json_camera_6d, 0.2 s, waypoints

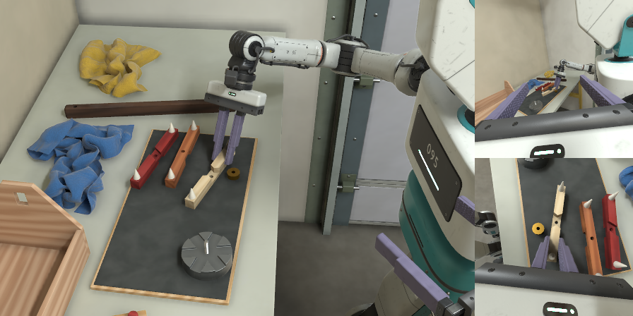R -34 -2 1356, -21 94 26, -90 -29 32, 21. L 251 91 784, -48 -53 70, 88 -33 35, 128. Base. Camera 940, 0 -74 -67
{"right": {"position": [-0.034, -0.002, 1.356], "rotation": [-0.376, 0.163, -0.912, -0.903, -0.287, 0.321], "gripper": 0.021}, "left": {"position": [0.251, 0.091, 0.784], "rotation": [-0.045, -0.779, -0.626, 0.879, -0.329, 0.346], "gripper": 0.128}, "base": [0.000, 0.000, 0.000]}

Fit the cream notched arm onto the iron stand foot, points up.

{"right": {"position": [-0.034, -0.006, 1.352], "rotation": [-0.376, 0.163, -0.912, -0.902, -0.288, 0.321], "gripper": 0.000}, "left": {"position": [0.251, 0.091, 0.783], "rotation": [-0.045, -0.779, -0.626, 0.879, -0.329, 0.346], "gripper": 0.128}, "base": [0.000, 0.000, 0.000]}
